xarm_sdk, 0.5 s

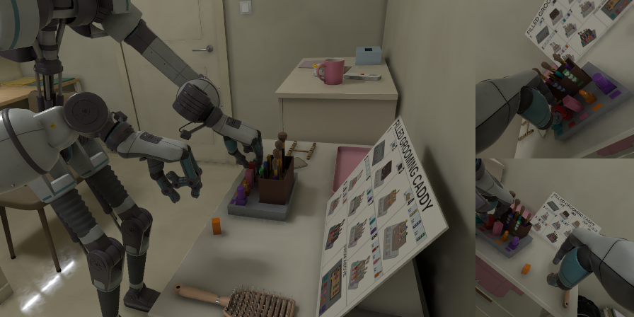R 531 -253 153, 22 4 -97, 96 17 22, 13, tips 22 34 154, 23 82 154, 9 54 93. L 602 35 89, 15 29 -95, -99 -1 -16, 5, tips 22 -41 153, 24 -75 155, 9 -56 79. Base. Camera 864 -794 528, -31 84 -44, 95 31 -7
right.set_servo_cartesian([531.0, -253.3, 153.1, 167.2, 0.2, 100.0])
right.set_gripper_position(96)
right.move_thumb(21.7, 34.2, 153.7)
right.move_index(22.9, 82.0, 154.5)
right.move_middle(8.9, 54.1, 92.6)
left.set_servo_cartesian([602.4, 35.1, 89.4, -170.3, 16.3, -86.5])
left.set_gripper_position(33)
left.move_thumb(21.6, -40.7, 153.1)
left.move_index(23.7, -75.4, 154.7)
left.move_middle(8.9, -56.0, 78.7)
base.move(0.0, 0.0, 0.0)

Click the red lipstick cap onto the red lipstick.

right.set_servo_cartesian([531.1, -253.4, 153.2, 167.1, 0.2, 100.0])
right.move_thumb(21.6, 33.6, 153.2)
right.move_index(22.4, 82.7, 154.9)
right.move_middle(8.9, 54.2, 92.3)
left.set_servo_cartesian([602.9, 34.7, 74.7, -170.2, 16.3, -86.5])
left.set_gripper_position(0)
left.move_thumb(23.9, -58.6, 147.1)
left.move_index(26.0, -58.5, 148.8)
left.move_middle(8.9, -56.1, 78.6)
base.move(0.1, 0.2, 0.0)
